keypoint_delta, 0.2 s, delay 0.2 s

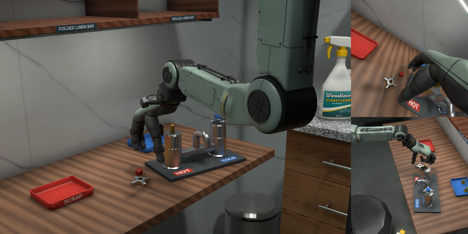R -78 426 1110, 0 100 0, -58 -1 82, 90, tips 19 0 151, 30 109 150, 8 109 150, -13 48 79. Camera 517, 0 29 96, 100 1 0

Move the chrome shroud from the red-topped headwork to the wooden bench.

R538435540495499518507500482t500509498i500490500m500489500r500500500
